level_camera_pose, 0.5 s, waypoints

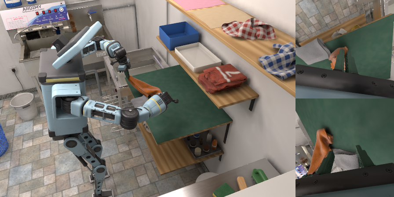R 33 1119 1298, -13 74 66, 16 67 -72, 56. L -208 1043 1548, 16 99 4, 29 -9 95, 5. Base. Camera 2092, -3 64 77, 100 5 0
R508780574487574566516567428056 L448761637516599504529491595005 B500500500

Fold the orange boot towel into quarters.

R508780575487574566516567428056 L442765638518598505522492597006
